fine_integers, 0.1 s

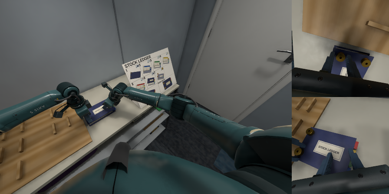R 570 143 42, 33 56 -76, 86 -50 0, 44. L 481 238 44, 0 1 -100, 86 51 0, 32. Base. Camera 109 -18 521, 70 -15 -70, -21 -98 0
56973,14338,4199,-23106,-13292,-8483,4398,48128,23756,4407,-15520,-27253,-99,3206,0,0,0

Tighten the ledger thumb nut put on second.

56962,14297,3912,-23153,-13328,-8437,4412,48128,23756,4407,-16112,-26910,-100,1706,5,-1,4
